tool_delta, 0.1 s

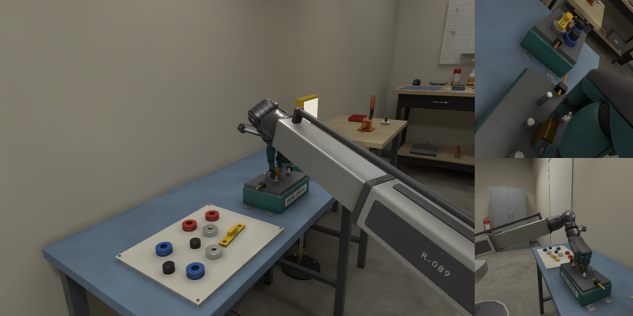R 121 357 973, -1 100 -1, 59 1 80, 8, tips 15 27 122, 15 66 123, 7 33 70, -8 28 65, -17 31 56. Base. Camera 1255, -1 31 95, 100 2 0

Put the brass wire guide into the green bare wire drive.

R500500501500500500492t503524491i503478494m500500501r500500499l501500501 B500500500
